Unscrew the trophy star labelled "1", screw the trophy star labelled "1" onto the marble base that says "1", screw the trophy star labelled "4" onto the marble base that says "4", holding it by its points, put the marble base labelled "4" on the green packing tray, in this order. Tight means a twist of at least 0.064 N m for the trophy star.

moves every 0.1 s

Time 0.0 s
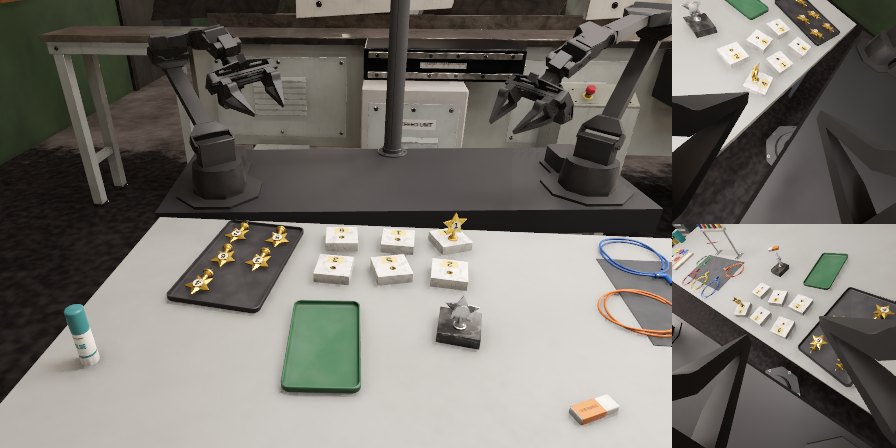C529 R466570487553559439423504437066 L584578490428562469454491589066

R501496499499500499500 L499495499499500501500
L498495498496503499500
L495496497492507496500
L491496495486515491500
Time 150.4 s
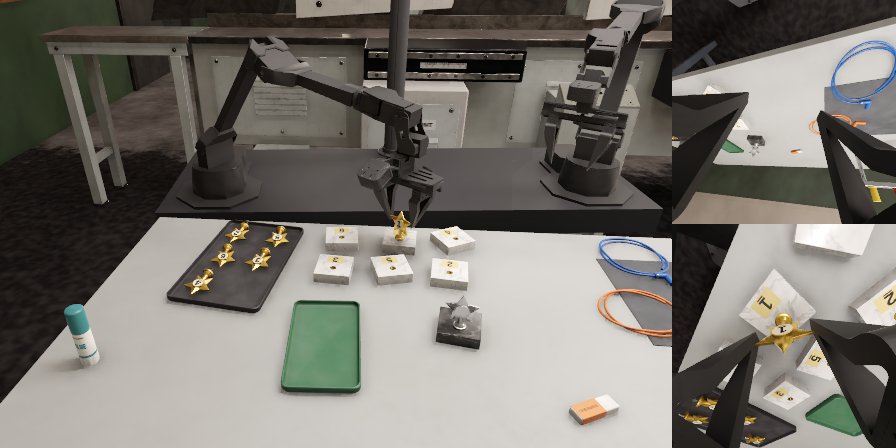C529 R529617458494600498566503425049 L614593475475592471583506445066

R499507501497568501500
R500506501496568500500
R500506501496568500500
R500506501496568500500
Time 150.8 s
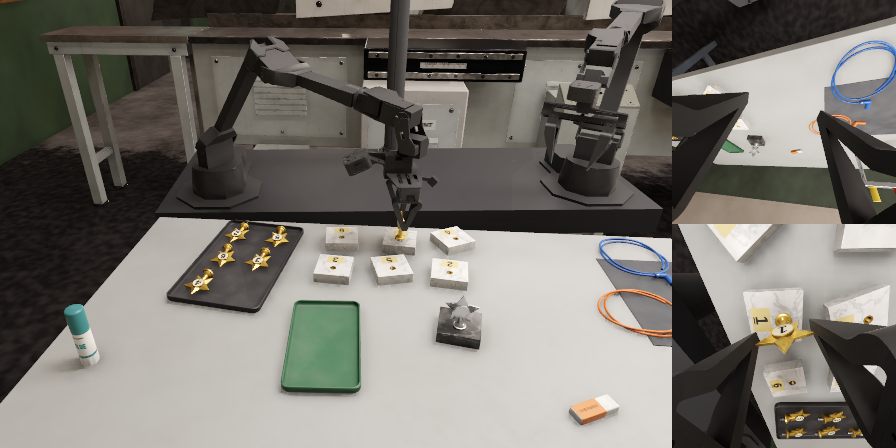C529 R529617458493600498504499400049 L614593475475592471583506445066

R500500501497556499500
R502490499497535497500
R502484499497516497517
R502483498497506497500
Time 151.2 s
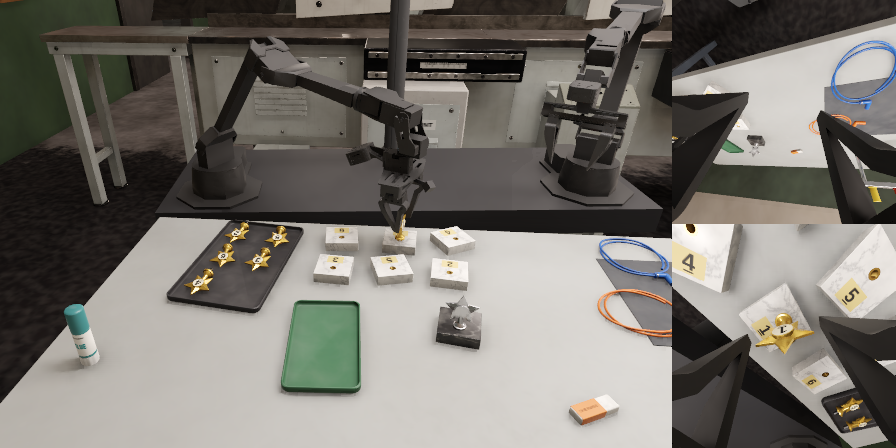C529 R529617458493600499456496410066 L614593475475592471583506445066

hold
hold
R503483499498488497500
R503483499499466498500
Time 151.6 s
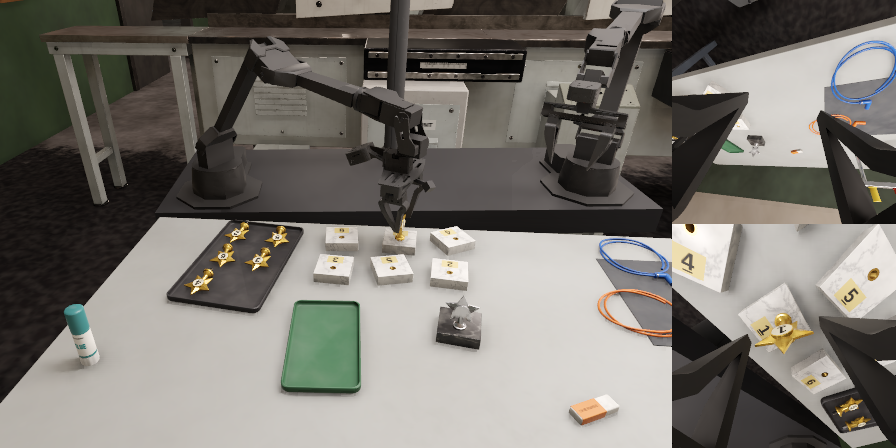C529 R529617458493600498460496408066 L614593475475592471583506445066

R503483498500446498500
R503483498501435499500
R503483498501432499500
R503483498501432499500
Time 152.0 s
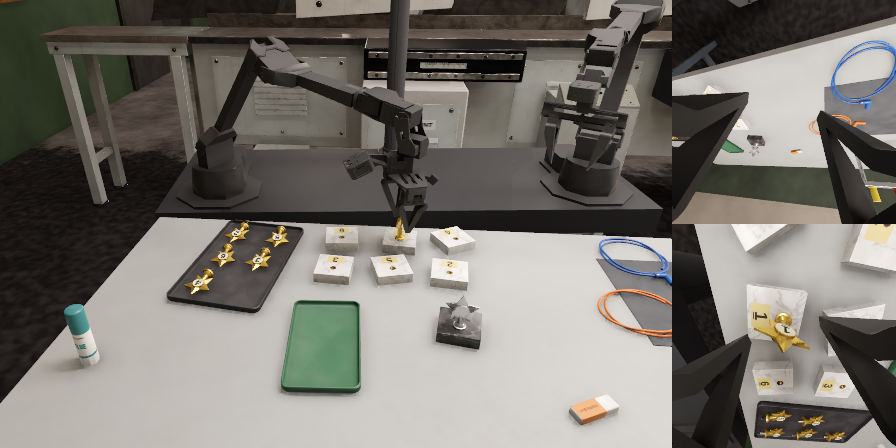C529 R529617458493600498530500405066 L614593475475592471583506445066

R503483498501432498500
R503483498501432498500
R503483498501432498500
R503483498501432499500
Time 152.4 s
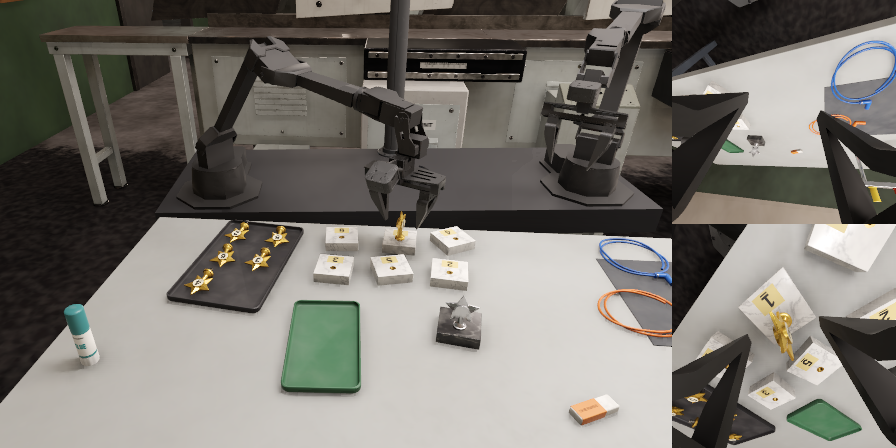C529 R529617458494600498584504446066 L614593475475592471583506445066

R503483498501432499500
R503483498501432499500
R503483499501432498500
R502483499501432498500
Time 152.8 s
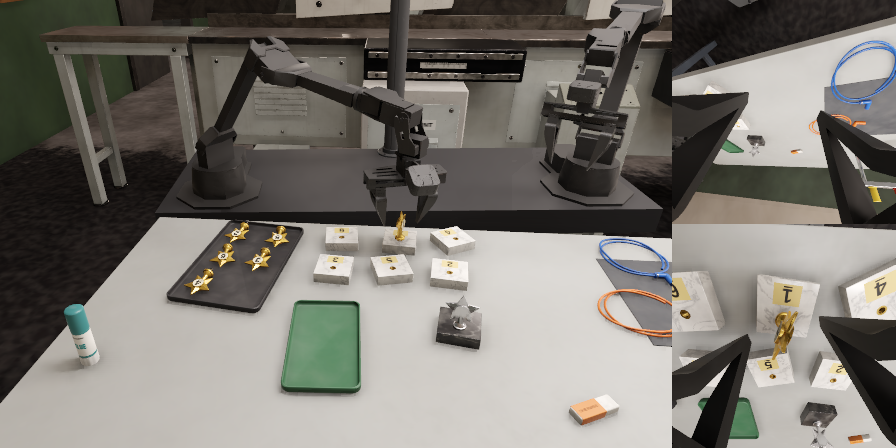C529 R529617458494600498595506530066 L614593475475592471583506445066

R502483499501432498500
R502483498501432499500
R502482498500444498500
R502482498500464498500
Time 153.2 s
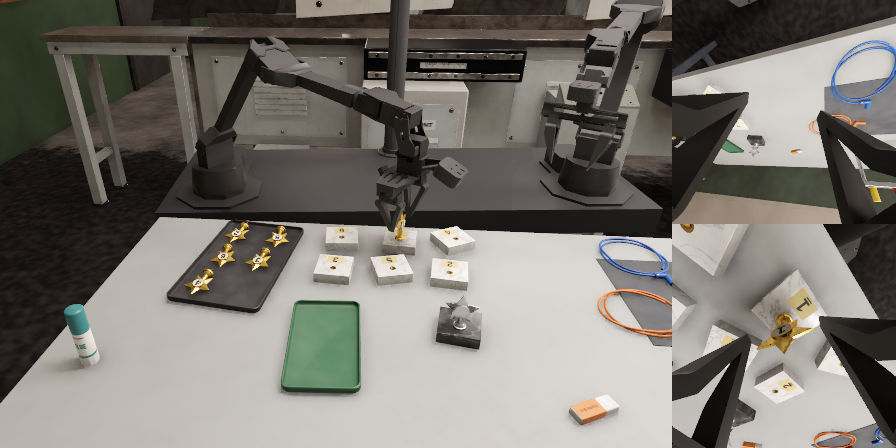C529 R529617458494600498556505582066 L614593475475592471583506445066

hold
hold
hold
hold
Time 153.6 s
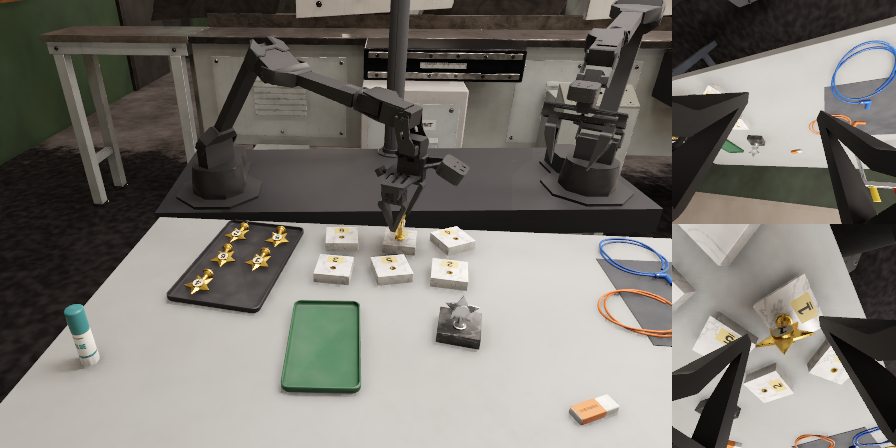C529 R529617458494600499544504590066 L614593475475592471583506445066

R503483497497500496460
R503483497497500496460
R503483498498500496460
R502483498498500496490
R501490499499500497490
R499502500500500500490
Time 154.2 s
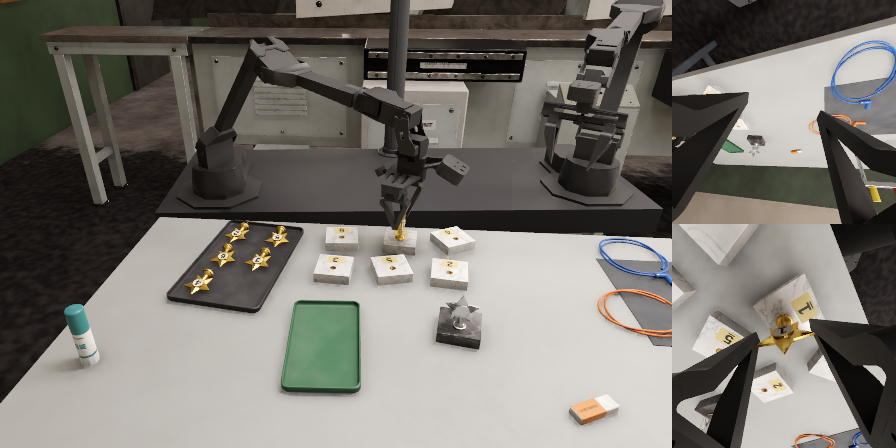C529 R529617458494600499544504590049 L614593475475592471583506445066

R498507501500512501500
R498508501499534501500
R498508501497554500500
R498508502497565500500
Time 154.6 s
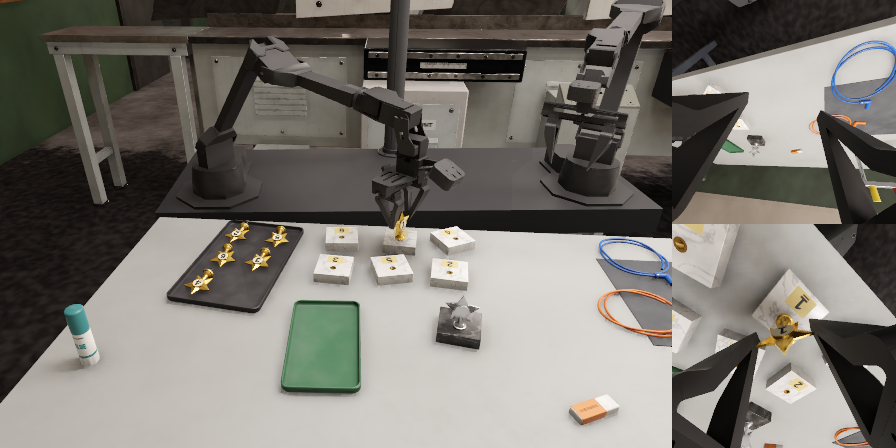C529 R529617458494600498575505566049 L614593475475592471583506445066

R498508502496568500500
R498508501497568501500
R498507501497568501500
R499507501497568501500
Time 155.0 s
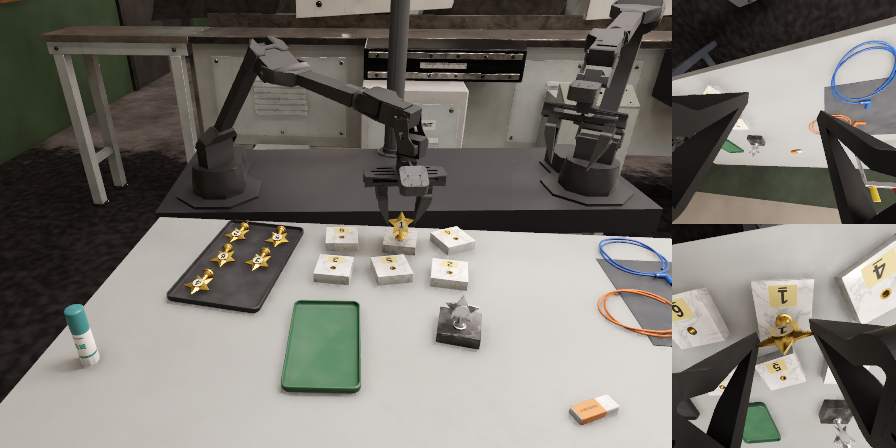C529 R529617458494600498600506494049 L614593475475592471583506445066

R499507501497569501500
R499507501496569501500
R499507501496568501500
R499507501496568501500
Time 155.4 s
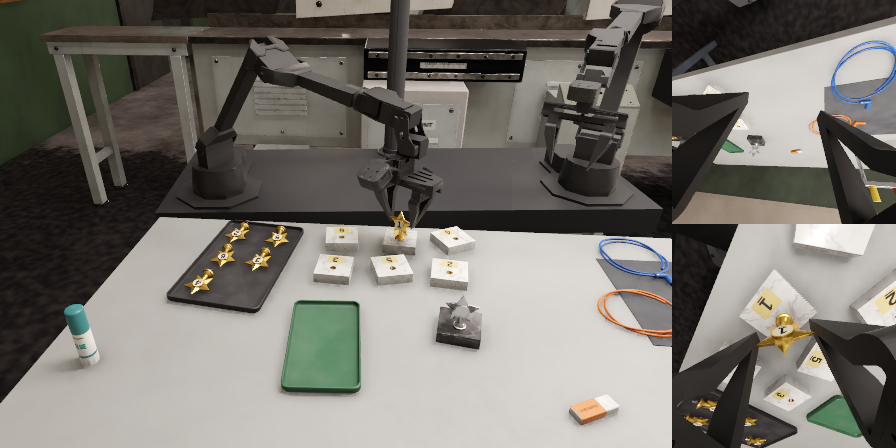C529 R529617458494600498573503431049 L614593475475592471583506445066

R499507501496568501500
R499507501496568501500
R499507501497568501500
R499507501497568501500
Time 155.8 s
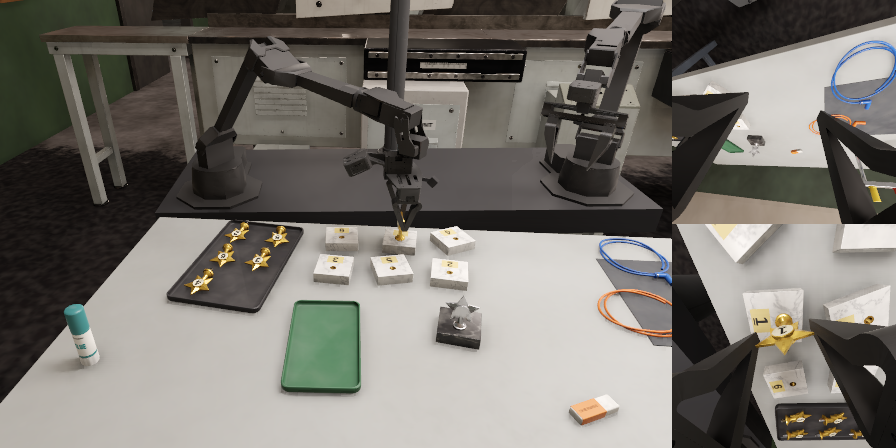C529 R529617458494600498503498400049 L614593475475592471583506445066

R500501500497556500500
R502489499497535498500
R503483498497516497518
R503482497
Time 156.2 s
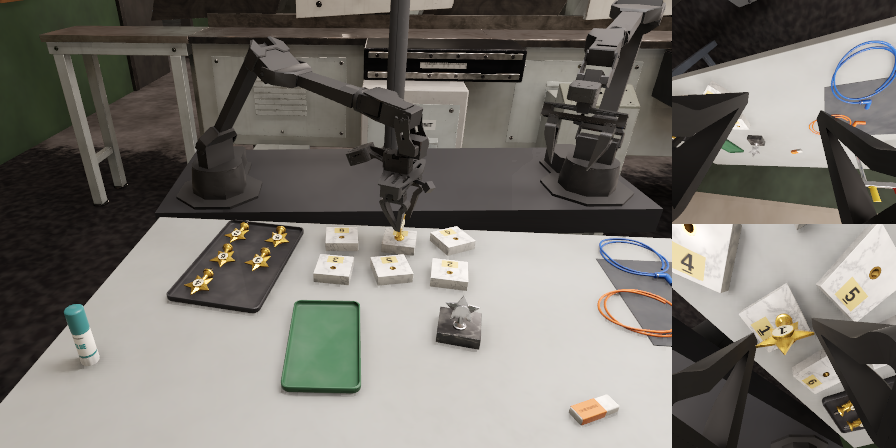C529 R529617458493600499455496411066 L614593475475592471583506445066

hold
hold
R503485498498488498500
R502485498499466498500
